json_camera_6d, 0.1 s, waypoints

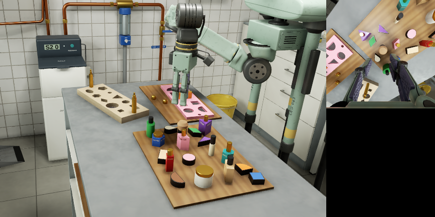R 60 -39 1042, -5 91 42, -36 37 -85, 47. Base. Camera 545, 5 -91 -41
{"arm": {"position": [0.060, -0.039, 1.042], "rotation": [0.930, 0.197, -0.311, -0.365, 0.374, -0.853], "gripper": 0.047}, "base": [0.000, 0.000, 0.000]}

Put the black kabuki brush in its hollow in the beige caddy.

{"arm": {"position": [0.058, -0.015, 1.043], "rotation": [0.956, 0.165, -0.244, -0.289, 0.381, -0.878], "gripper": 0.047}, "base": [0.000, 0.000, 0.000]}
